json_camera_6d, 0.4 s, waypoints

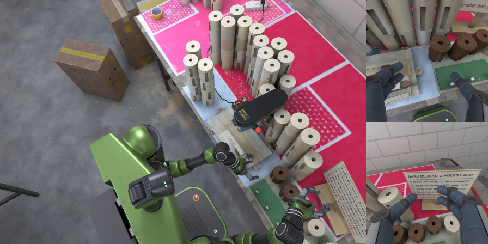R 559 314 1078, 90 -15 42, 33 85 -42, 39, tips 0 -28 146, 12 28 147, -12 28 147. L 369 237 1400, 75 13 65, 20 89 -41, 92, tips 0 55 146, 12 -54 147, -12 -54 147. Base. Camera 2319, -13 -40 -91
{"right": {"position": [0.559, 0.314, 1.078], "rotation": [0.289, -0.511, -0.809, 0.334, 0.846, -0.415], "gripper": 0.039, "thumb": [0.000, -0.028, 0.146], "index": [0.012, 0.028, 0.147], "middle": [-0.012, 0.028, 0.147]}, "left": {"position": [0.369, 0.237, 1.400], "rotation": [0.631, -0.439, -0.640, 0.200, 0.889, -0.412], "gripper": 0.092, "thumb": [0.000, 0.055, 0.146], "index": [0.012, -0.054, 0.147], "middle": [-0.012, -0.054, 0.147]}, "base": [0.000, 0.000, 0.000]}

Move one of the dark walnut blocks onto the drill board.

{"right": {"position": [0.559, 0.314, 1.078], "rotation": [0.288, -0.512, -0.809, 0.334, 0.846, -0.416], "gripper": 0.039, "thumb": [0.000, -0.029, 0.146], "index": [0.012, 0.028, 0.147], "middle": [-0.012, 0.028, 0.147]}, "left": {"position": [0.443, 0.271, 1.384], "rotation": [0.600, -0.451, -0.661, 0.208, 0.886, -0.415], "gripper": 0.092, "thumb": [0.000, 0.055, 0.145], "index": [0.012, -0.054, 0.146], "middle": [-0.012, -0.054, 0.146]}, "base": [0.000, 0.000, 0.000]}
